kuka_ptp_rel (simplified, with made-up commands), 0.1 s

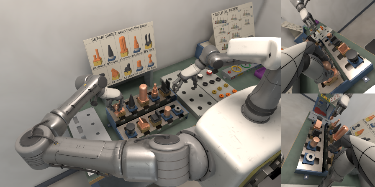R joints 40 73 -51 131 81 -50 -8, 502 -216 177, -2 1 -100, 34 94 0, 104, tips 9 -10 133, 25 112 135, 7 113 136, -11 43 71. L joints 57 63 -60 110 106 -60 -48, 566 186 176, 1 -1 -100, 13 99 -1, 6, tips 17 -39 133, 25 -62 135, 6 -61 134, -11 -46 60. Torso joints 868. Base. Camera -81 415 975, 61 -35 -71, -50 -86 0

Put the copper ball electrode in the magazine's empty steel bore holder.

R: PTP_REL {A1 -0.50, A2 0.93, A3 0.47, A4 -0.38, A5 -0.27, A6 0.62, A7 0.60}
L: PTP_REL {A1 0.96, A2 -2.05, A3 -0.51, A4 1.11, A5 -1.53, A6 -0.02, A7 2.11}
L: GRIP(0.0)
